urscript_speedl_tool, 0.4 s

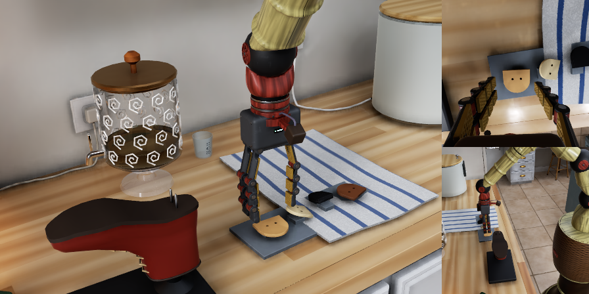R 66 514 836, 0 100 0, 89 0 45, 69. Camera 589, -2 43 90, 100 5 0

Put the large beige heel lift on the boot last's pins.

speedl(in_tool([0.002, 0.006, 0.069, 0.00, 0.00, -0.02]), a=5)
rq_move(121)
